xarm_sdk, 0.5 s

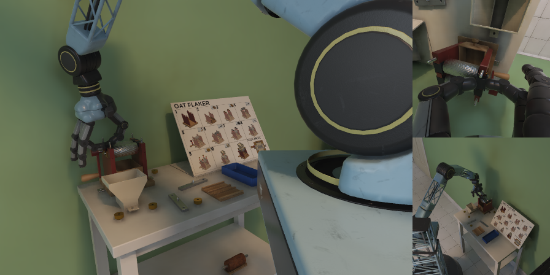R 613 -509 954, -5 -26 -96, 68 70 -22, 15, tips 0 -21 157, 30 95 176, 0 17 160, -30 98 175. Base. Camera 216 295 1155, 9 -97 -22, -100 -9 -4
arm.set_servo_cartesian([613.1, -509.0, 953.6, -167.2, 8.3, 137.5])
arm.set_gripper_position(84)
arm.move_thumb(0.0, -20.9, 157.1)
arm.move_index(30.3, 94.8, 176.0)
arm.move_middle(0.0, 17.3, 159.7)
arm.move_ring(-30.3, 97.9, 175.3)
base.move(0.0, 0.0, 0.0)

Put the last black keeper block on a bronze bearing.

arm.set_servo_cartesian([613.0, -510.9, 950.3, -172.4, -0.4, 135.5])
arm.set_gripper_position(1)
arm.move_thumb(0.0, -7.7, 150.1)
arm.move_index(30.3, 94.5, 176.1)
arm.move_middle(0.0, -5.0, 146.6)
arm.move_ring(-30.3, 97.6, 175.5)
base.move(-0.1, 0.0, 0.0)
